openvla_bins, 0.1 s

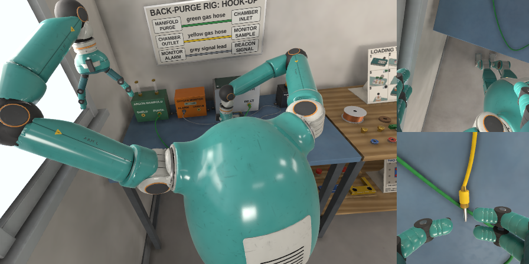R 127 21 1025, 2 79 62, 13 61 -78, 22, tips 0 -20 129, 12 19 131, -12 19 131. L -291 -110 666, 10 78 62, 95 -26 16, 126, tips 0 75 145, 12 -74 147, -12 -74 147. Base. Camera 723, -10 -78 -62

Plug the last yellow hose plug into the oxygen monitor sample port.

132 131 131 128 127 127 45 128 128 128 128 128 128 128 128 128 128 128 128 128 128 128 255 128 128 128 128 128 128 128 128 128 128 128 128
